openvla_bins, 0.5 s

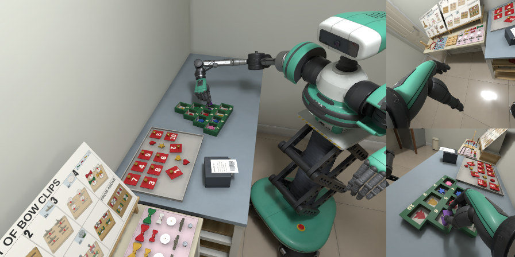R 95 -162 1519, 40 78 48, -27 60 -75, 6, tips 15 31 125, 15 61 126, 6 44 67, -10 42 59, -21 40 54. L 475 144 707, 1 76 65, 91 -28 31, 96, tips 15 12 123, 21 -106 124, 4 -106 125, -13 -107 122, -28 -104 102. Base. Camera 928, 0 -77 -64

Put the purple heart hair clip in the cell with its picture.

129 132 132 128 126 126 0 128 128 128 128 128 128 128 128 129 129 128 129 128 128 129 128 128 128 128 128 128 255 128 128 128 128 128 128 128 128 128 128 128 128 128 128 128 128 128 128
